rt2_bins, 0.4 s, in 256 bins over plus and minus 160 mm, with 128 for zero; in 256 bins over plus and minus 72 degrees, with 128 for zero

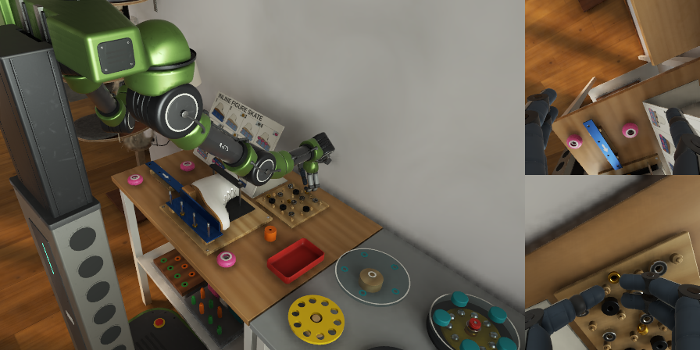R 717 -142 36, 0 0 -100, -43 -90 0, 16, tips 0 -17 130, 12 16 130, -12 16 130. L 534 539 223, 0 -1 -100, 82 -57 0, 126, tips 0 75 145, 12 -74 147, -12 -74 147. Base. Camera -333 -908 960, 60 57 -56, 71 -71 3

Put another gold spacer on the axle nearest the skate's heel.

0 129 128 109 129 128 132 224 128 128 128 128 128 128 128 128 128 128 128 128 128 128 128 0 128 128 128 128 128 128 128 128 128 128 128 128
